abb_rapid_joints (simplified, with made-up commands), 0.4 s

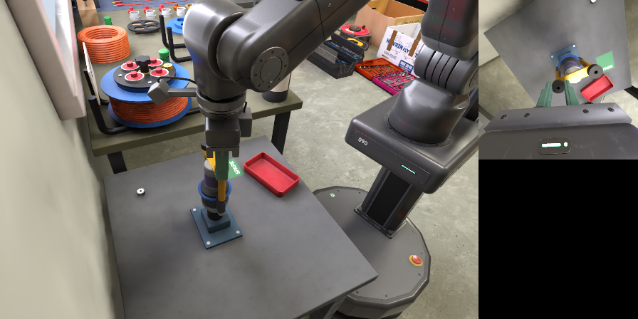R joints 5 44 75 0 61 29, 607 -113 907, 0 0 -100, -55 -83 0, 23. Torso joints 429. Base. Camera 818 179 1265, -47 -55 -69, -78 62 4
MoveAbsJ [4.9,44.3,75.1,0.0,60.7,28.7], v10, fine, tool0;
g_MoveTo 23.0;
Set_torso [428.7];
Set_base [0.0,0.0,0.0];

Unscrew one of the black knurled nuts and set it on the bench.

MoveAbsJ [4.9,44.2,75.1,-0.1,60.6,-23.1], v10, fine, tool0;
g_MoveTo 0.0;
